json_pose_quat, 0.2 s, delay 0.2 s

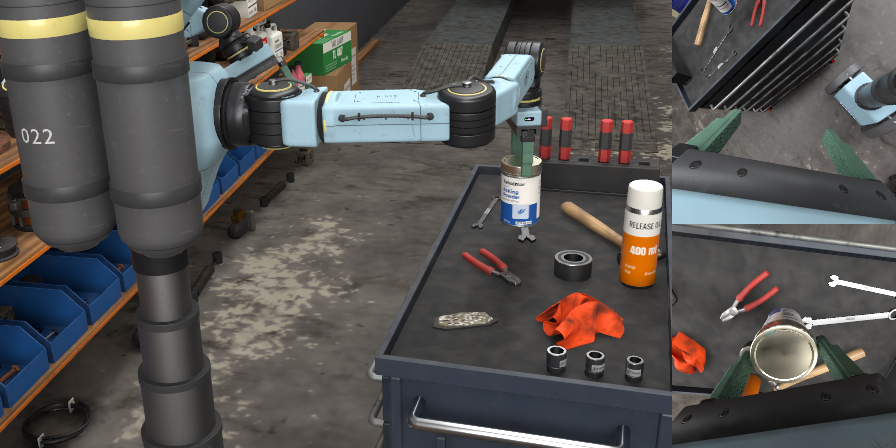R 340 -639 1102, 0 -1 -100, 96 27 -1, 84. L 385 -111 1190, -3 -49 -87, -58 72 -39, 110. Camera -1416 -724 1709, 89 24 -39, 24 -97 -4
{"right": {"position": [0.340, -0.639, 1.102], "rotation": [0.001, 0.606, 0.795, -0.004], "gripper": 0.084}, "left": {"position": [0.385, -0.111, 1.190], "rotation": [0.092, 0.288, -0.923, 0.239], "gripper": 0.110}}

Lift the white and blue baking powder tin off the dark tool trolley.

{"right": {"position": [0.329, -0.556, 1.108], "rotation": [-0.002, 0.606, 0.795, -0.002], "gripper": 0.074}, "left": {"position": [0.349, -0.164, 1.160], "rotation": [0.223, 0.431, -0.799, 0.355]}}
